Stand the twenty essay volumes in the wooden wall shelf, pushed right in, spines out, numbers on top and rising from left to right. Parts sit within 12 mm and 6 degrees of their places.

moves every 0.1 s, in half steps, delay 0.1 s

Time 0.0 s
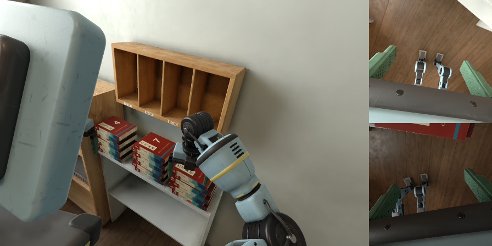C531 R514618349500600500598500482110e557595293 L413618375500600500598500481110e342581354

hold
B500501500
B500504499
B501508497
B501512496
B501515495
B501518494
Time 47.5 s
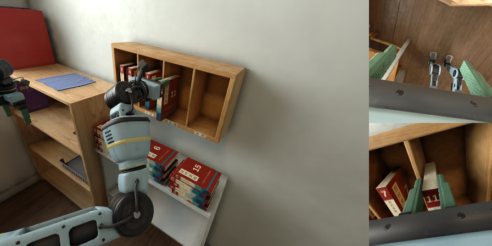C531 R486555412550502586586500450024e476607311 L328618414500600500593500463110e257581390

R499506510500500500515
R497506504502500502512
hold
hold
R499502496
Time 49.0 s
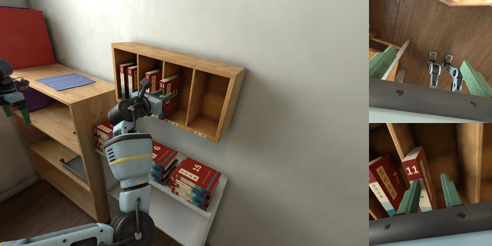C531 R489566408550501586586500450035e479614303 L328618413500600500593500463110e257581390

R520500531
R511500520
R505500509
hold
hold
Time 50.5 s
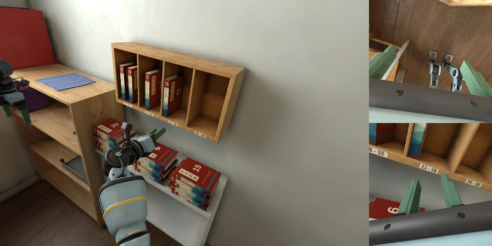C531 R485601388550500587570441460036e485618272 L328618413500600500593500463110e257581390

R497624447463500434500
R502624454461500434500e498492455
R507618467463500434500e498500473
R513608478466500439500e496510487
R512586488472500454500
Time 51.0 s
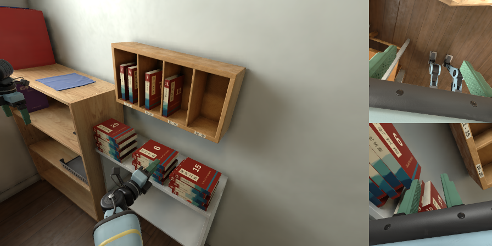C531 R486633375548499588519403488036e485616257 L328618413500600500593500463110e257581390

R509556493482500471500
R505528497492500485500
R502508500497500495500
hold
hold
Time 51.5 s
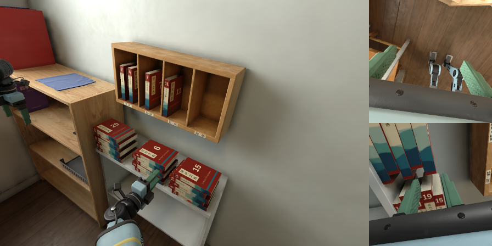C531 R487644374548500588500400500036e484619256 L328618414500600500593500463110e257581390

hold
hold
hold
R502498500
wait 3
R508500515500498500500
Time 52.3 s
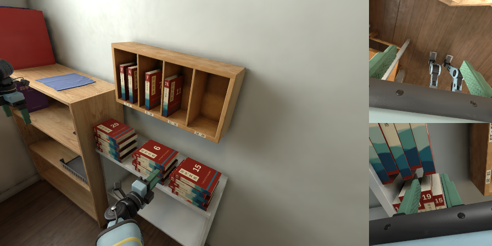C531 R488643374548500588500400500036e484619256 L328618414500600500593500463110e257581390

R520500531
R526500546
R527500550
R525498550
R522500542
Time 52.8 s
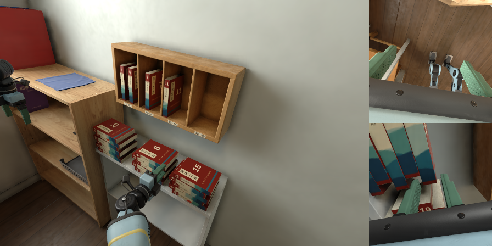C531 R493643384547500588500400500036e484623262 L328618414500600500593500463110e257581390

R514500528
R510500516500500500464
R505500507
hold
hold
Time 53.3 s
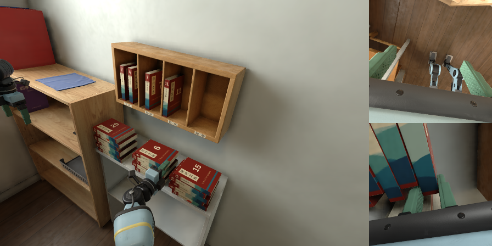C531 R496643390547500588500400500024e483626267 L328618414500600500593500463110e257581390

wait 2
R495488493
R490476486502500502500
R478456473510500516500
R463442462520500531500
R443432472528500546500e506480483
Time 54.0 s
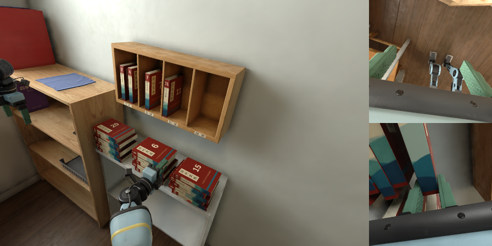C531 R493637386547501588507400497024e484623264 L328618414500600500593500463110e257581390

R426426492534502557500e501500508
R416424510538502564500e496522532
R414426522538500564500
R415430530538500562500
R416428537538500562500
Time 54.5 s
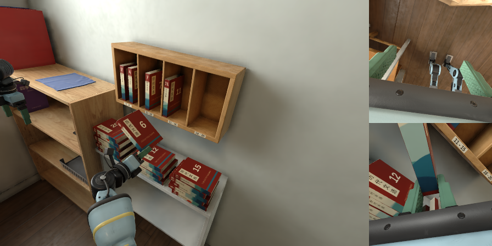C531 R473619386549501587556423469024e483625269 L328618414500600500593500463110e257581390

R417430547538500562500e453556606
R418430553538498562500e439550619
R423434560536498560500e428540621
R429438561535500555500e423528618
R446450551526500542500
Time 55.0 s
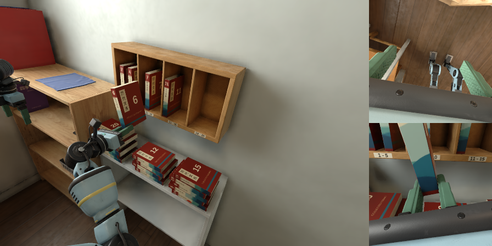C531 R451601400550501587585480451024e469639298 L328618414500600500593500463110e257581390

R465468533516498527500
R486482516509500511500
R495494503504500503500
hold
R500500500502500498500
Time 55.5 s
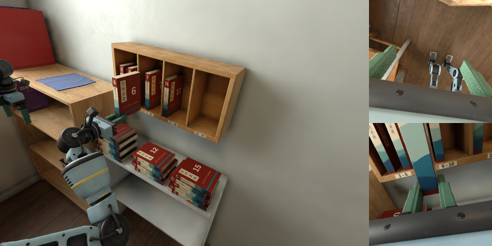C531 R445595406550501587587500450024e458641312 L328618414500600500593500463110e257581390

R500498500
hold
hold
hold
R507498511
R515496524
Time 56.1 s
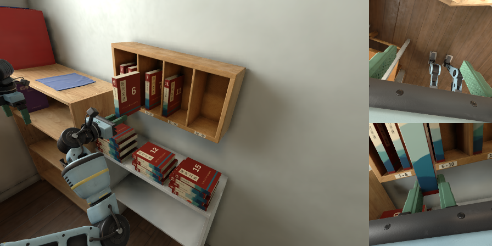C531 R445595407550500587587500450024e458641312 L328618414500600500593500463110e257581390

R518496531
R519498535
R524498544
R531496553e500482516
R534498559e497478520
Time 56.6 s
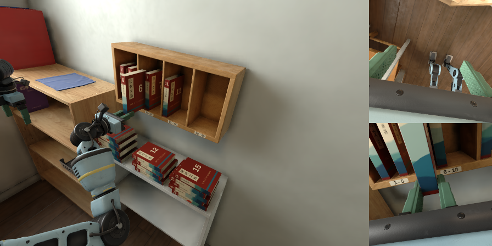C531 R451595417550501587587500450024e458639315 L328618414500600500593500463110e257581390

R534500563e493480523
R521500549e491486521
R512500532e494490515
R504502517
R499508508500500500514
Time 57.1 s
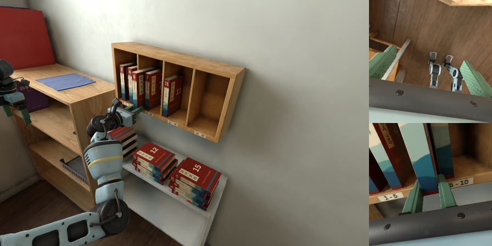C531 R457596430550500587587500450024e456634321 L328618414500600500593500463110e257581390

R497506504502500500512
hold
hold
R499502496
R489498476
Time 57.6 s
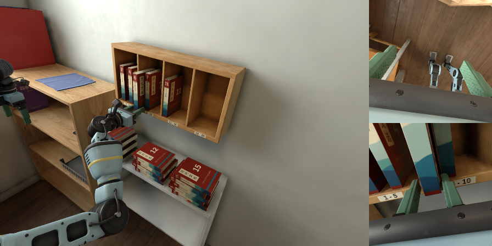C531 R457597430550500587587501450036e455634321 L328618414500600500593500463110e257581390

R482490455498500500500
R489482448
R504474456
R516476474
R521480491
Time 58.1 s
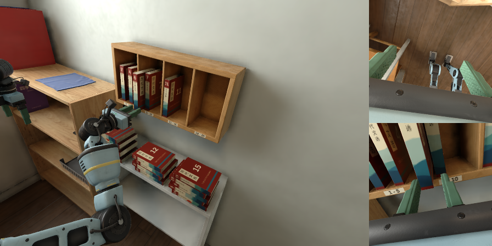C531 R456592420550500587587500450036e458636317 L328618413500600500593500463110e257581390

R524490514e510484501
R526496534e503482510
R524498544e498484516
R524500544
R518500531
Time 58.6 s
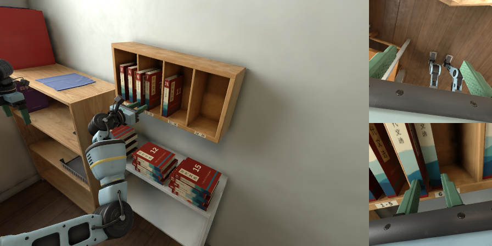C531 R462590426550500586586500450036e460632318 L328618413500600500593500463110e257581390

R511500520
hold
hold
hold
R493500489
R481500475500500498500
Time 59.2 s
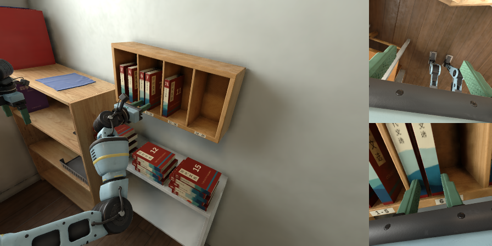C531 R464590430550500587587500450036e459630320 L328618413500600500593500463110e257581390

R450502465496500487500
R418508462487498476500
R394526467480496459500e496506499
R379546471474496444500e494504503
R376562477469496435500
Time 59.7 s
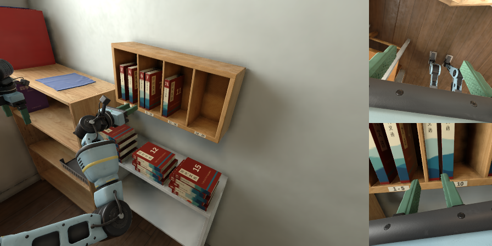C531 R448593421548499588586481452036e459633319 L328618413500600500593500463110e257581390

R379572483469494435500
R384580490467494433500
R388586494467494433500e470504524
R393588501467494433500e466498530
R398590508467494433500e457500532
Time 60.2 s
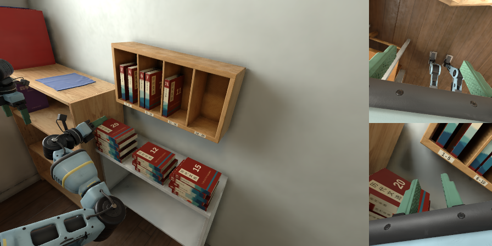C531 R416612417542497591558424471036e452636323 L328618413500600500593500463110e257581390

R408588519469494435500e451500535
R421584527470494439500e451498535
R444566524476496454500e460496527
R465544517484498469500
R484522510
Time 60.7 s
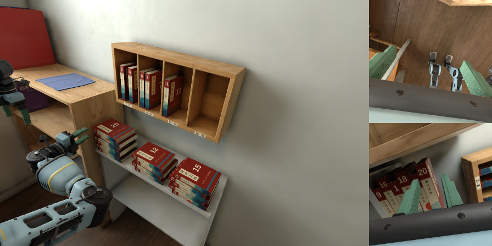C531 R394634422537500593507400497036e440635331 L328618414500600500593500463110e257581390

hold
R500500500500498500500
hold
R500500500500500500500
R500500502
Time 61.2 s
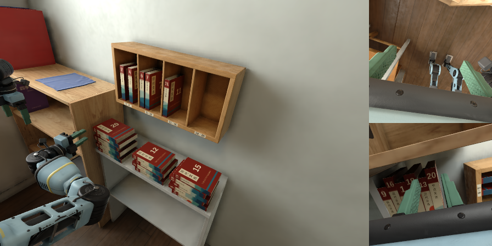C531 R392637423536500593500400500036e439635332 L328618413500600500593500463110e257581390

R503500519498508502500
R507498535498512502500
R513498548500510500500
R521500553
R523500550e494482513
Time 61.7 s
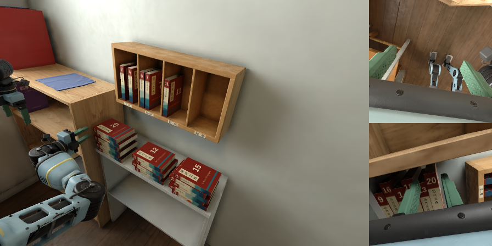C531 R393637429542501591501400501036e434634335 L328618414500600500593500463110e257581390

R520500541
R514500528
R508498517500498500464
R503498508
R502500502
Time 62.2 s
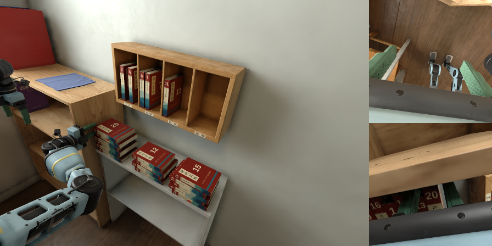C531 R398637439542501591500400500032e432631338 L328618414500600500593500463110e257581390

hold
hold
hold
R497488494
R498476486500502502500
R521462469503502505500
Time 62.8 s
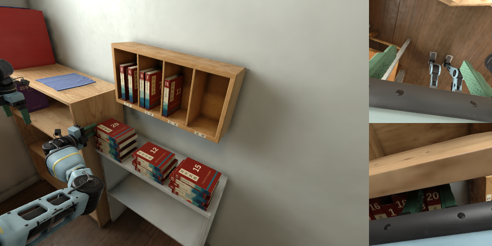C531 R398636439542501591501400501025e432631338 L328618414500600500593500463110e257581390

R549452452507500507500
R577442438512500514500e591490456
R593432430515500520500e599488445
R599428429519500525500e596488435
R603428430518502529500e589488428
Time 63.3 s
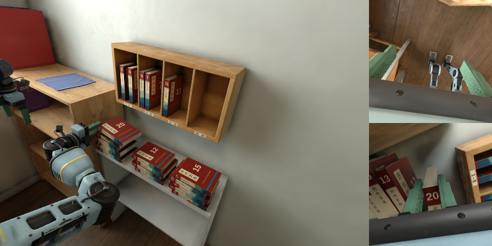C531 R412623426542501591515401494025e450630329 L328618414500600500593500463110e257581390

R606426434520502529500e583484425
R608428436520502529500e578480420
R608426438522502529500e572476417
R606426438522502531500e565472414
R606430438520502531500e559470409
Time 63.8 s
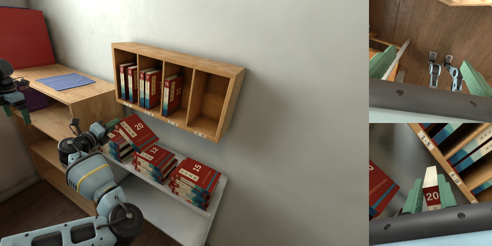C531 R440605408543498590543413478025e472625308 L328618414500600500593500463110e257581390

R606428438520502529500e552464406
R606428438522502529500e546460403
R606428438522502531500
R607430440520502533500
R605426440520502531500
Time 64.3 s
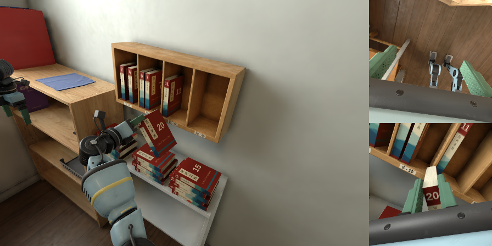C531 R469587392545496589568437463025e485615283 L328618414500600500593500463110e257581390

R608428438522504529500
R606430438522504531500e509444406
R608428436522502533500
R606426436522502533500
R601432439520502531500
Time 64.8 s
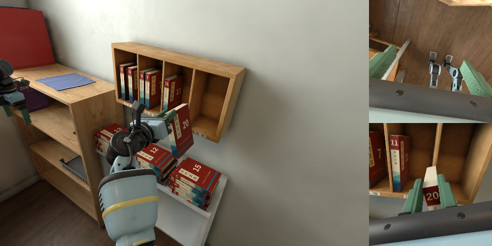C531 R498568375548495588583470453025e488601258 L328618414500600500593500463110e257581390

R597436443520502529500
R577448456517502523500
R549466470510502516500
R522482487505502507500
R507492495
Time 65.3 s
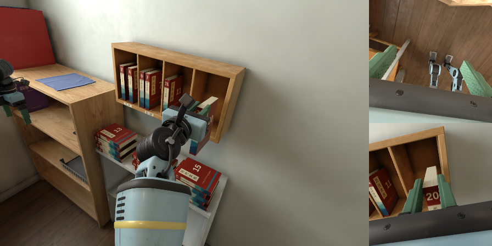C531 R520554363550495587587499450025e486593247 L328618413500600500593500463110e257581390

R500498500
R500498500502500500500
R501498504
R508496517505500497500
R516498532509498495500
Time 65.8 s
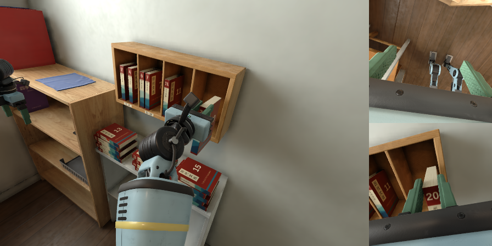C531 R521553362551495586586500449025e486593247 L328618414500600500593500463110e257581390

R529502553
R539504566
R543502571e506526590
R541502566
R537498554500502498500
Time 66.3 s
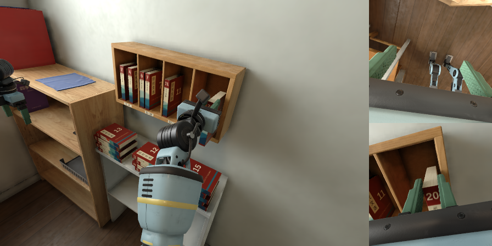C531 R529554377550491586587500450025e489601265 L328618414500600500593500463110e257581390

R533500539
R522502519
R511506506500500500514
R504506499500500500511
hold
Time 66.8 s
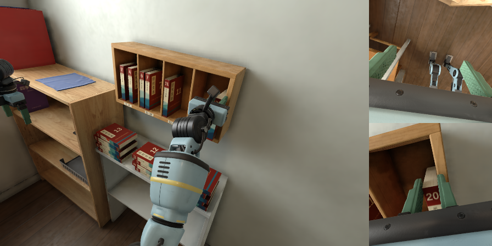C531 R536555386550491586586499450031e488602277 L328618414500600500593500463110e257581390

hold
R498502500
R490510486496500501500
R482520473493500505500
R471532474491500509500
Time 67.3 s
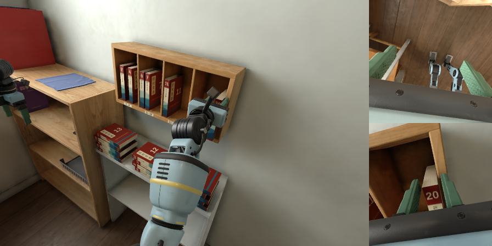C531 R536557385550492586586499450036e488602275 L328618414500600500593500463110e257581390

R464542485489500509500
R467542501
R480532513
R497516522500498502500
R510504528
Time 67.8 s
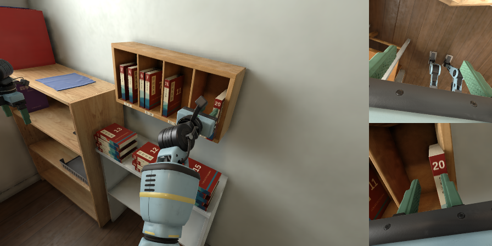C531 R528566382551500586586500449036e489604268 L328618413500600500593500463110e257581390

R518500533
R521500537
R518500533
R511500522
hold
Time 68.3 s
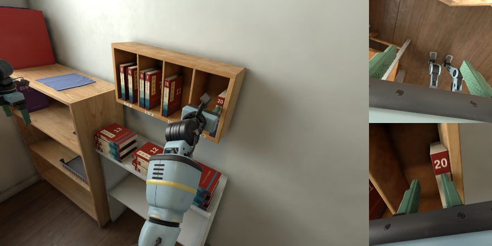C531 R532566390550501587587501450036e488605278 L328618414500600500593500463110e257581390

hold
hold
R495500491
R487504476498500498500
R484524455495500493500
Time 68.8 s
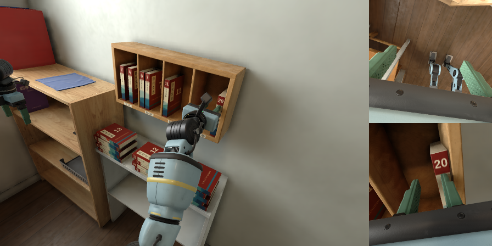C531 R532566390550501587587501450036e488605278 L328618414500600500593500463110e257581390

R484548439492500485500e503494404
R487574432484500471500e498480383
R490592428475500460500e491462380
R491592436474500456500
R492582444476500458500
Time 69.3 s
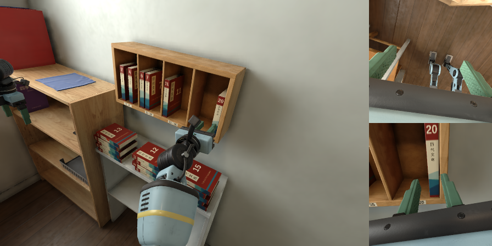C531 R529581374551501586584478451036e488601254 L328618413500600500593500463110e257581390

R493582449475498460500
R497578451475498460500e485448460
R499580449474500458500e486468468
R503586448472502454500
R504600444469502447500
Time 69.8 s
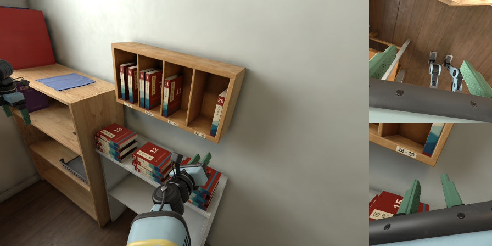C531 R527603360550501586568438461036e483587239 L328618414500600500593500463110e257581390

R505606448465500445500
R509606453464500442500
R515600464468500443500
R520598474469500445500
R518580484474500456500
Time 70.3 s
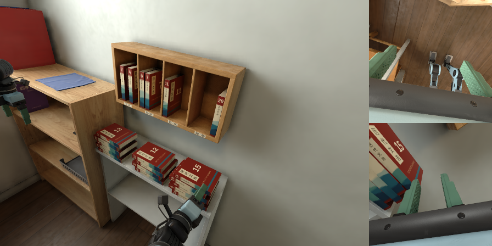C531 R529630347551501586526404486036e483587237 L328618413500600500593500463110e257581390

R513554492482500469500
R506528497490500482500
R502512498
hold
hold
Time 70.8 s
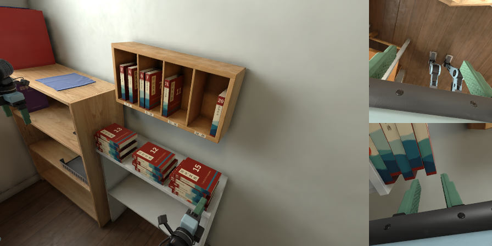C531 R532643344551500586500400500036e485594240 L328618414500600500593500463110e257581390

R503498505
R514496516
R524494532498500500500
R532496547
R535498555
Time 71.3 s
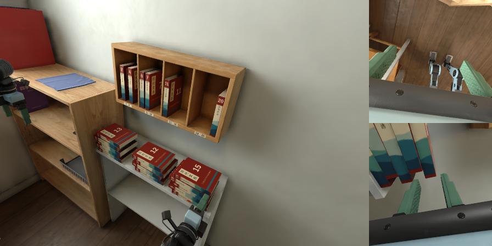C531 R536642349551501586501400501036e485596242 L328618413500600500593500463110e257581390

R531500553
R526498544
R518500529
R510500518500500500464
hold
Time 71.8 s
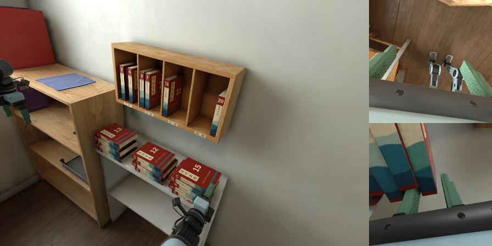C531 R542642361551501586501400501036e486607250 L328618414500600500593500463110e257581390

hold
hold
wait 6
R497486494
R492474487502500502500
R479456477510500516500
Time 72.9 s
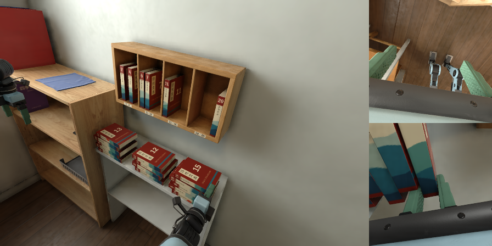C531 R542642361551502586500400502023e486607250 L328618414500600500593500463110e257581390

R465444473520500531500
R449434487530500547500
R436430511536500558500
R427428532538500562500
R423428542538498562500
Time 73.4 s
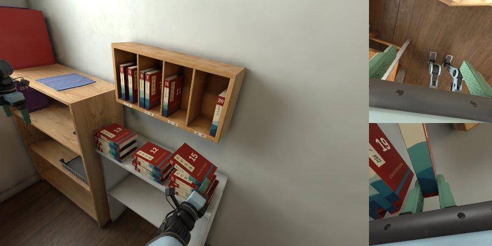C531 R532627357551502586532407483023e485594242 L328618413500600500593500463110e257581390

R421430545538498562500
R417430547538498562500
R414432549538498562500
R414434551538498560500
R414436551538498558500e509544554
